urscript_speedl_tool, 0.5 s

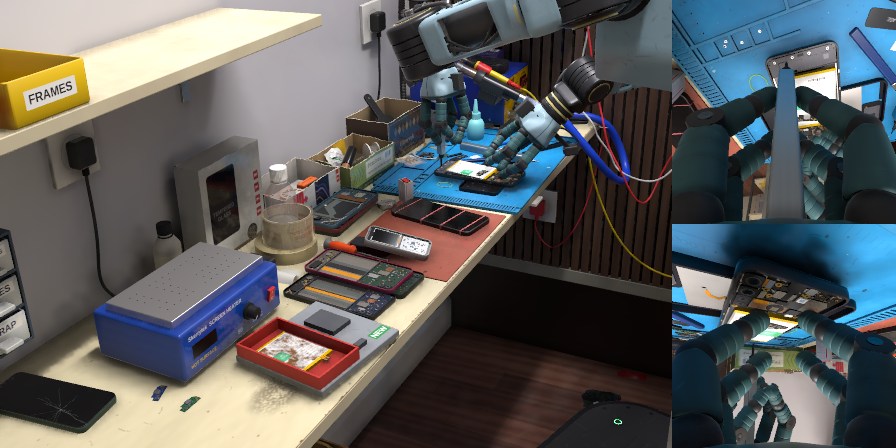R 273 601 1542, -71 70 6, -7 1 -100, 20, tips 19 -18 131, 19 18 131, -19 18 131, -19 -18 131. L 185 559 1579, 11 99 -14, 74 1 68, 7, tips 19 13 131, 19 -10 131, -19 -4 129, -19 6 130. Base. Camera 645, -2 42 91, 100 5 0

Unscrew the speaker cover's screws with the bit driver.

speedl(in_tool([0.000, 0.000, 0.000, 0.00, 0.00, 0.00]), a=5) # right
rq_move(195) # right
set_thumb([0.000, 0.000, 0.000]) # right
set_index([0.000, 0.000, 0.000]) # right
set_middle([0.000, 0.000, 0.000]) # right
set_ring([0.000, 0.000, 0.000]) # right
speedl(in_tool([0.027, -0.025, -0.002, 0.39, 0.02, 2.15]), a=5) # left
rq_move(255) # left
set_thumb([0.000, 0.000, 0.000]) # left
set_index([0.000, 0.000, 0.000]) # left
set_middle([0.000, 0.000, 0.000]) # left
set_ring([0.000, 0.000, 0.000]) # left
set_base([0.000, 0.000, 0.000])
